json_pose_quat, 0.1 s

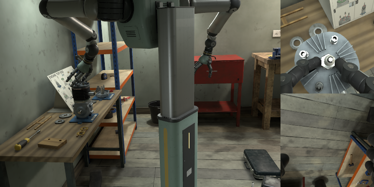R 94 -634 202, 26 5 -96, 62 76 21, 117, tips 0 -68 145, 23 67 147, 0 67 147, -23 67 147. L 547 82 259, 58 3 -82, 5 -100 0, 19, tips 0 20 145, 23 -84 142, 0 -17 147, -23 -83 142. Base. Camera -784 1034 596, 64 -72 -27, -76 -65 -5
{"right": {"position": [0.094, -0.634, 0.202], "rotation": [0.117, 0.340, 0.931, 0.070], "gripper": 0.117, "thumb": [0.000, -0.068, 0.145], "index": [0.023, 0.067, 0.147], "middle": [0.000, 0.067, 0.147], "ring": [-0.023, 0.067, 0.147]}, "left": {"position": [0.547, 0.082, 0.259], "rotation": [0.007, -0.953, -0.024, -0.303], "gripper": 0.019, "thumb": [0.000, 0.020, 0.145], "index": [0.023, -0.084, 0.142], "middle": [0.000, -0.017, 0.147], "ring": [-0.023, -0.083, 0.142]}, "base": [0.000, 0.000, 0.000]}

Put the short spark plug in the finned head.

{"right": {"gripper": 0.118, "thumb": [0.000, -0.069, 0.145], "index": [0.023, 0.066, 0.147], "ring": [-0.023, 0.066, 0.147]}, "left": {"position": [0.548, 0.082, 0.258], "gripper": 0.004, "thumb": [0.000, 0.012, 0.142], "index": [0.023, -0.081, 0.144], "middle": [0.000, -0.006, 0.143], "ring": [-0.023, -0.081, 0.143]}}
